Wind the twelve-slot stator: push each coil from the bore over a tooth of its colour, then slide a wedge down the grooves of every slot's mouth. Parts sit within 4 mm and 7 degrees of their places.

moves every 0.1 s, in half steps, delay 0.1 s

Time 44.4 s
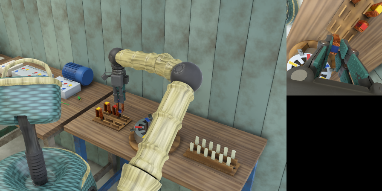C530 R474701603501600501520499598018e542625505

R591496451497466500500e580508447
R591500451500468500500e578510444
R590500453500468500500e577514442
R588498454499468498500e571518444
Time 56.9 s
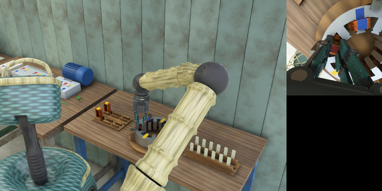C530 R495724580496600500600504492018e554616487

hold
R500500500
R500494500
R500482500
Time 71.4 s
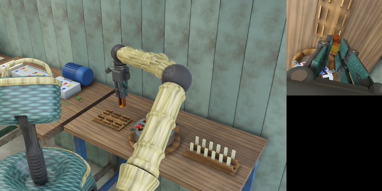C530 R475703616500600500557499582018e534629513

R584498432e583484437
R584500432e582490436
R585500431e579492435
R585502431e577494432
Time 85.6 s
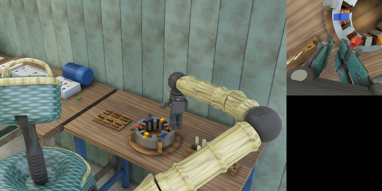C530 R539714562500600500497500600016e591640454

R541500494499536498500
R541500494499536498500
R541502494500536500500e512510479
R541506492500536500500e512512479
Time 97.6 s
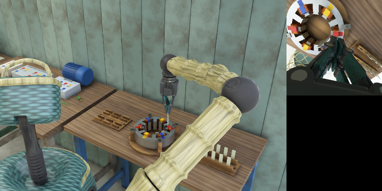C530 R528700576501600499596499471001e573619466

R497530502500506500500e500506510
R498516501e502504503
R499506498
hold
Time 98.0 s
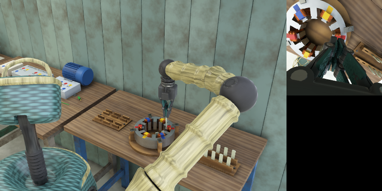C530 R528706577501600500594499466001e572620470

hold
hold
R497506500
R497512500
R496516501
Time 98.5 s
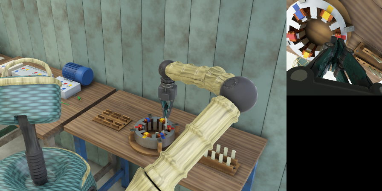C530 R527707577501600499594499466001e572621470

R496516501
R497520500
R499526498
R502534499
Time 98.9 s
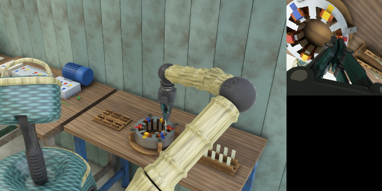C530 R527711577501600499594499466001e572621471

R502538499e508518507
R502538499e508518507
R502534499e505514506
R500522500e504508505
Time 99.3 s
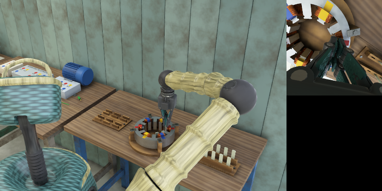C530 R528720577501600499594499466001e573625473

R497514500
R499508498
hold
R500498500
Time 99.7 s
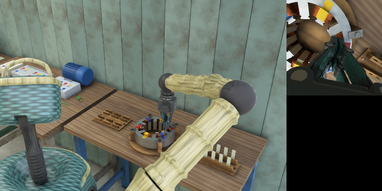C530 R528723577501600500594499466001e574626473

hold
R498498501500500500510
hold
R499500498
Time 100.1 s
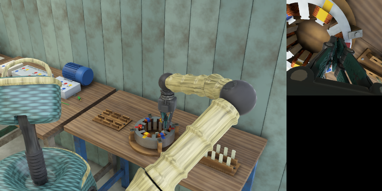C530 R528723577500600500594499466012e574626473

hold
R500498500
R500488500500498500500
R502476499500492500500
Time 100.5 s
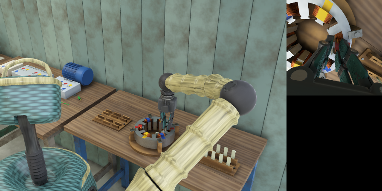C530 R528722577500600500594499467016e574626473

R510468493500480500500
R520468487500470500500e521506474
R531476482500466500500e529514468
R536484478500464500500e529516466
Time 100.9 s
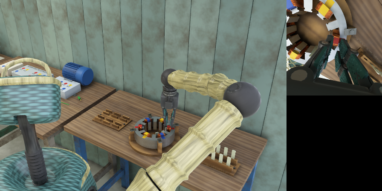C530 R531716575500600500599500483016e576626470

R539492476500464500500e529518466
R539496476500464500500e529520466
R540498477499464498500e529522468
R540498477499464498500
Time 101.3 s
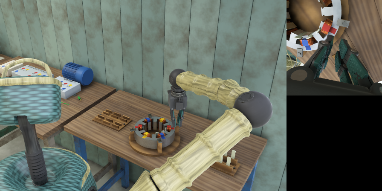C530 R540714569500600500599500511016e583630462

R539498476500466500500
R539498476500464500500
R539500476500464500500
R539500476499464498500
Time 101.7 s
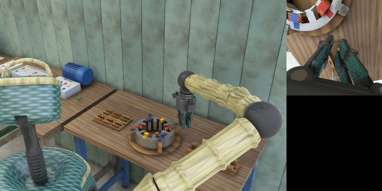C530 R549714564500600500592500538016e589634454

R539500476499464498500e523526468
R539502476500466500500e525530466
R540506477500466500500e523528468
R540508477499464498500e520526470
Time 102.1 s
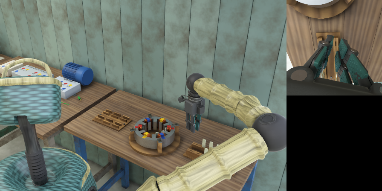C530 R558715558500600500579500562016e594640446

R536514478499464498500
R532520479500466500500
R522530486500476500500
R510538493500488500500
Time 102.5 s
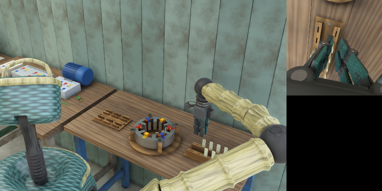C530 R566719553500600500560500580016e598646439

R502532499
R499520498
R499508498
hold
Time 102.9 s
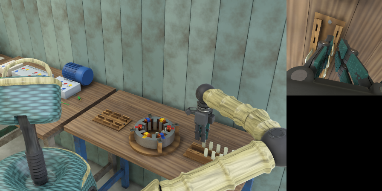C530 R567725553500600500557500582016e599648439

R498500501
hold
R497498500499500498484
hold
R498500501500500500500
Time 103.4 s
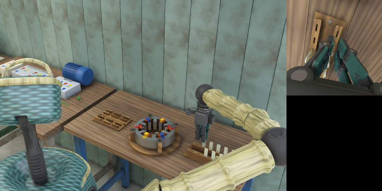C530 R567725553501600500557500582004e599648439

R500500500
R500498500
R499486498
R497468500e499496496
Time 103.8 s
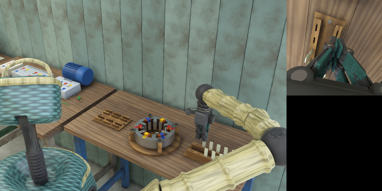C530 R567725553501600500557500582001e599648439

R493440500e496488495
R484420502500498500500e490474500
R456418508500494500500e482462513
R425432514498490501500e474456529
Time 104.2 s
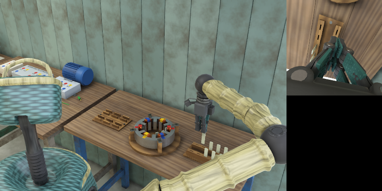C530 R562709554500600500555500583001e597643439

R404454519497488500500e470456543
R397472520500488500500e467462550
R394486519501488502500e466466551
R393492521501488502500e464468555
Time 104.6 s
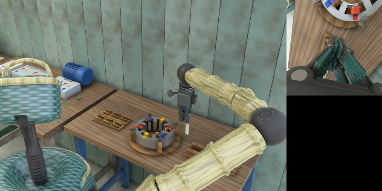C530 R543702558501600500549500587001e592635447

R391496522498486501500e462470559
R391500522498486501500e460474560
R394502519501488502500e458476557
R403502518501490502500e458478551
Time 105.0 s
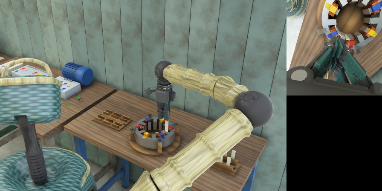C530 R519701563501600499539501592001e583628460

R424510515501492502500e466488545
R444520512501494502500
R470522507
R491518502
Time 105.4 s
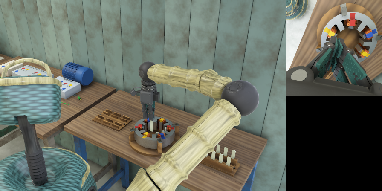C530 R504704566501600499534500594001e575625471

R499512498
hold
hold
R500498500
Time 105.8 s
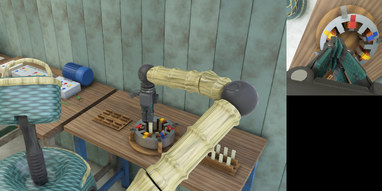C530 R504706566500600500534500594001e574625472

hold
hold
R500500500
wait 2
R499506496
R500512493
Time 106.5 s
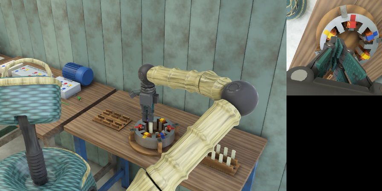C530 R504706566500600500534500594001e574625472

R500516497
R501518504
R501522504
R500534500e506518508
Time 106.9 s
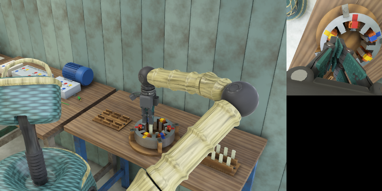C530 R504709565500600500534500594001e575626472

R500552500
R502558503
R501550502
R500552500
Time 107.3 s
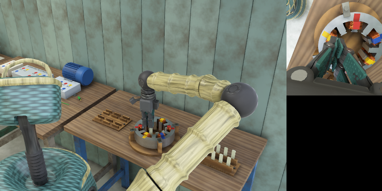C530 R504714566501600500534500594002e575628474

R501544502
R503534500
R500520500
hold
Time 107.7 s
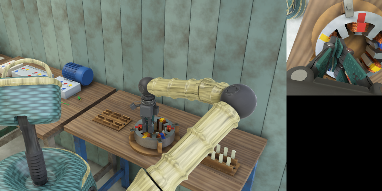C530 R504723566500600500534500594002e575631476

hold
hold
R500500500500500500510
hold
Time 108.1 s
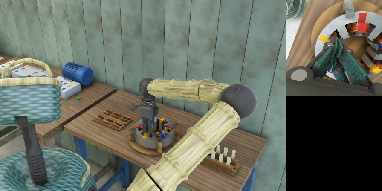C530 R504723566500600500534500594001e575631476

hold
hold
R499500498
R499488498e503502498
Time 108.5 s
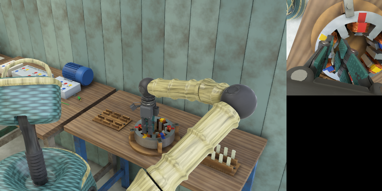C530 R504723566500600500534500594016e575631475

R503474498
R528464487500504500500
R555462473500506500500
R578472464500508500500e545512431
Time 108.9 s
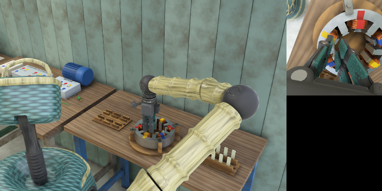C530 R507718564500600500535500594016e577630472

R592488459500512500500e553526425
R598498457499512498500e551530422
R598500454499512498500e548532421
R595498456499514498500e544534422
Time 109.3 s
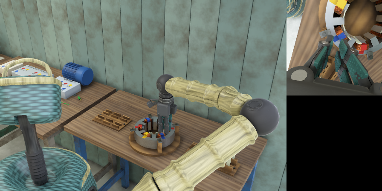C530 R526714555500600500543500590016e588634455

R596500455499514498500e539536423
R596502455499512498500e538542421
R596502455499512498500e535544424
R593510457499510498500e530548430
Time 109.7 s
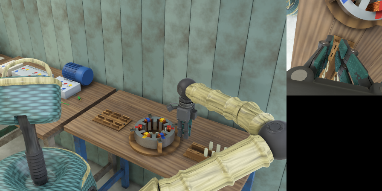C530 R548714545500600500551500586016e598643437

R582520463499508498500e524546439
R556534475500506497500e517540462
R529544488
R510538497
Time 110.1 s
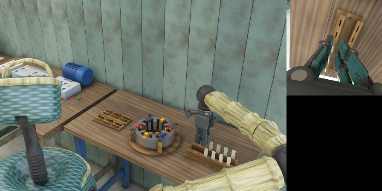C530 R565719537500600500557500582016e603654424

R502524499
R499510498
hold
hold
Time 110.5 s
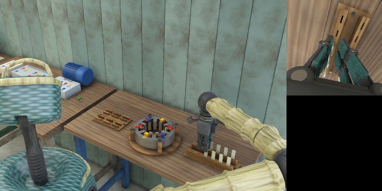C530 R566725536501600500557500582016e604656423

hold
hold
R496498501
hold
hold
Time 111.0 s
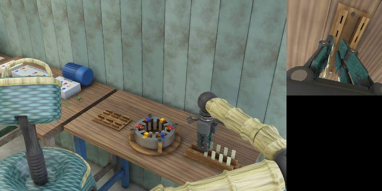C530 R566725536501600500557500582016e604656423

hold
R500498500500500500484
hold
hold
hold
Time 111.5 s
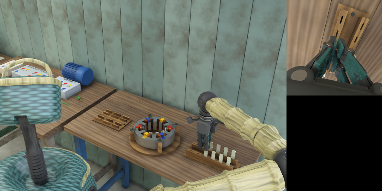C530 R566725536501600500557500582001e604656423

R497498500
R497486500
R498468501500502500500
R495442504500508500500
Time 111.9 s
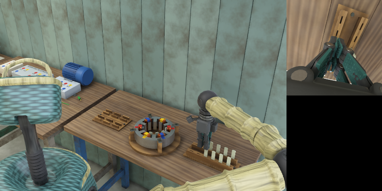C530 R566723537501600500557500582001e604655423

R490422510500514500500e490472510
R472420533500524500500
R452434556499530498500
R437454573499532498500
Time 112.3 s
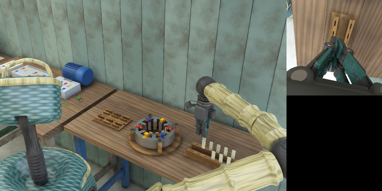C530 R561706544501600500571500571001e599643431

R432470579500532500500
R430482580501534502500e452450589
R430492580503534500500e452460589
R429498581502532499500e446462588
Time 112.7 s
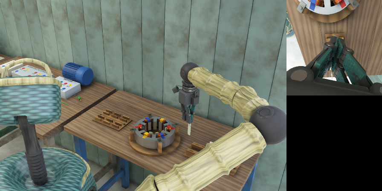C530 R548701559501600499585500553001e591633446

R429500581503532500500e442466589
R432502579501534502500e443472583
R438502574501534502500e443478578
R452512559502528499500e454488562
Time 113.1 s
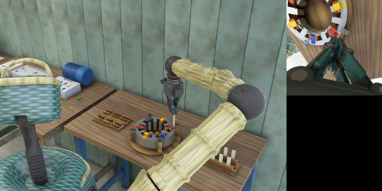C530 R533701577501600499595500530001e578625465

R464522542502520499500
R481522522503512500500
R496520505
R502512499
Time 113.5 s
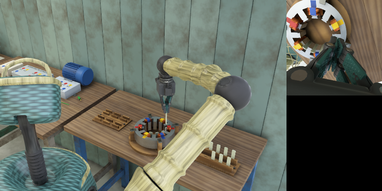C530 R526705585501600499598499517001e570623476

hold
hold
hold
R499500498
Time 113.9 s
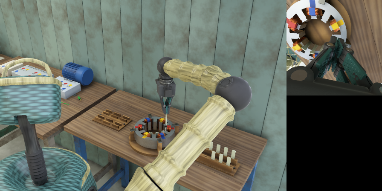C530 R526706585501600500598499518001e570624476

hold
hold
R502500499
hold
R499500498
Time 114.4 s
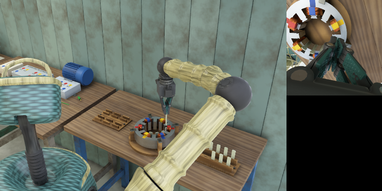C530 R526706584501600500598499518001e571624476

hold
hold
R498504501
R498510501
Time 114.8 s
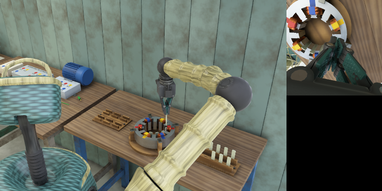C530 R526706584501600500598499518001e571624476

R496514501
R494516499
R496522498
R500528500e505514506
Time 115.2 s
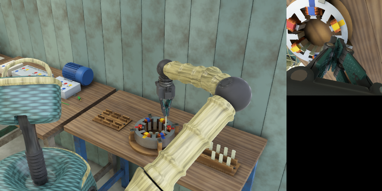C530 R526710584501600500598499517001e571625477

R501534502e508518507
R500538500
R499536498
R499532498
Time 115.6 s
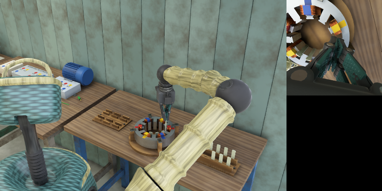C530 R526717584501600500598499518001e571628479

R500524500
R500518500
hold
R499502498
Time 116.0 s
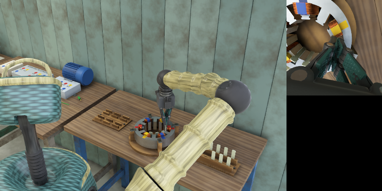C530 R526722584501600500598499518001e572629480

hold
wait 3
R498498501
hold
hold
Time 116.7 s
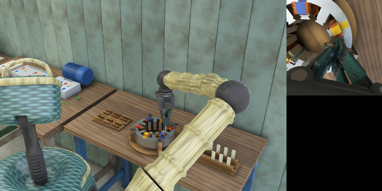C530 R526723584501600500598499518001e572629480

hold
R498498501500500500510
hold
hold
R499500498
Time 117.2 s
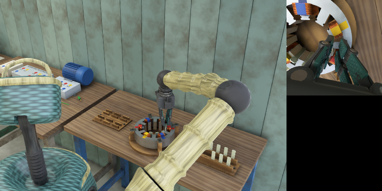C530 R526723585501600500598499518016e571629480

R499494498500498500500
R500482500500494500500
R511470492500488500500e512500483
R529464476500478500500e528504464
